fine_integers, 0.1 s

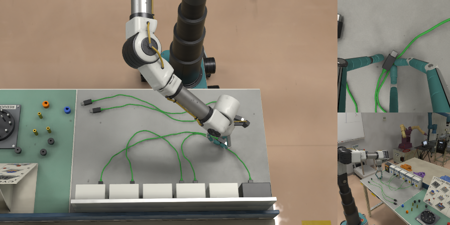R 549 50 15, 6 7 -100, 80 -60 0, 18, tips 0 -30 200, 7 4 200, -7 4 200. Base. Camera 1171 -298 1753, -40 8 -91, 11 99 4
54903,4954,1474,-27733,-13866,-1286,1817,0,-3042,19964,710,411,19962,-670,404,19971,0,0,0

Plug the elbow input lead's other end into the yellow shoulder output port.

54921,4964,1423,-27731,-13864,-1292,0,0,-2608,19965,271,148,19964,-216,134,19974,-4,-11,0
